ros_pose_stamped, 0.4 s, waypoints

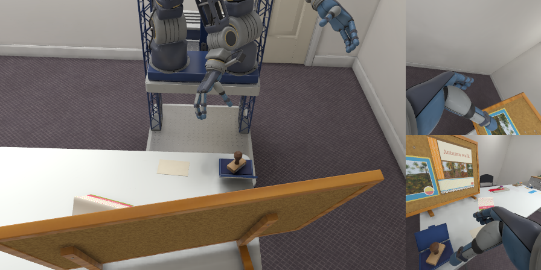R 598 39 195, 52 36 -77, 58 -82 0, 81, tips 12 -10 103, 18 89 104, 3 89 105, -11 90 102. L 589 330 455, 95 -29 -13, -21 -88 42, 81, tips 13 10 103, 18 -89 104, 3 -89 105, -11 -90 102. Camera 1388 -16 904, -69 2 -72, -1 100 3
right_pose: {position: {x: 0.5982, y: 0.0391, z: 0.1948}, orientation: {x: -0.897, y: -0.285, z: -0.322, w: 0.100}}
right_gripper: {position: 0.0806}
right_thumb: {thumb_x: 0.0124, thumb_y: -0.0104, thumb_z: 0.1033}
right_index: {index_x: 0.0176, index_y: 0.0888, index_z: 0.1043}
right_middle: {middle_x: 0.0030, middle_y: 0.0895, middle_z: 0.1050}
right_ring: {ring_x: -0.0106, ring_y: 0.0896, ring_z: 0.1025}
left_pose: {position: {x: 0.5892, y: 0.3301, z: 0.4553}, orientation: {x: 0.749, y: 0.051, z: 0.617, w: 0.235}}
left_gripper: {position: 0.0806}
left_thumb: {thumb_x: 0.0126, thumb_y: 0.0103, thumb_z: 0.1033}
left_index: {index_x: 0.0178, index_y: -0.0890, index_z: 0.1043}
left_middle: {middle_x: 0.0034, middle_y: -0.0895, middle_z: 0.1053}
left_ring: {ring_x: -0.0106, ring_y: -0.0901, ring_z: 0.1021}

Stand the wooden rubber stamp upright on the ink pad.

right_pose: {position: {x: 0.5950, y: 0.0342, z: 0.2009}, orientation: {x: -0.898, y: -0.285, z: -0.321, w: 0.100}}
right_thumb: {thumb_x: 0.0125, thumb_y: -0.0099, thumb_z: 0.1031}
right_index: {index_x: 0.0176, index_y: 0.0890, index_z: 0.1042}
right_middle: {middle_x: 0.0031, middle_y: 0.0889, middle_z: 0.1054}
right_ring: {ring_x: -0.0106, ring_y: 0.0898, ring_z: 0.1024}
left_pose: {position: {x: 0.5893, y: 0.3301, z: 0.4551}, orientation: {x: 0.749, y: 0.051, z: 0.618, w: 0.235}}
